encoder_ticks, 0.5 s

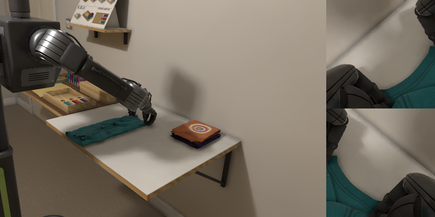R joints 52 22 -77 67 37 -45 53, 607 -74 796, -7 14 -99, 99 10 -6, 0, tips 11 38 103, 18 37 104, 3 45 107, -11 38 102, -23 40 92. L joints 64 18 -98 61 48 -36 58, 613 47 795, -8 -13 -99, -98 18 6, 0, tips 13 -38 104, 19 -46 107, 3 -39 104, -11 -38 102, -23 -40 91. Torso joints 781. Base. Camera -318 -1037 1385, 69 63 -35, 69 -72 7
2643,2299,1175,2807,2468,1535,2653,0,11,38,103,18,37,104,3,45,107,-11,38,102,-23,40,92,2774,2251,938,2745,2598,1637,2713,0,13,-38,104,19,-46,107,3,-39,104,-11,-38,102,-23,-40,91,781,0,0,2048

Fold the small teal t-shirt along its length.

2639,2302,1175,2813,2464,1534,2658,0,19,74,78,15,18,92,4,27,97,-11,38,102,-23,41,92,2772,2254,939,2751,2592,1636,2718,0,20,-74,78,15,-18,91,4,-31,98,-11,-38,102,-23,-40,91,781,0,0,2048
